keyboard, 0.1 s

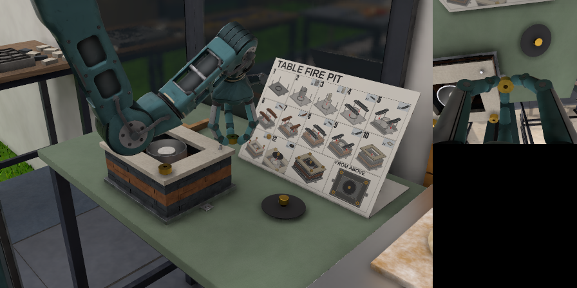R 28 435 931, 1 100 -1, 12 -1 -99, 22, tips 0 -19 151, 18 10 152, -16 9 151. Base. Camera 603, -1 44 90, 100 2 0

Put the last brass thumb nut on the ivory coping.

> a8 r1 w10 q4 x15
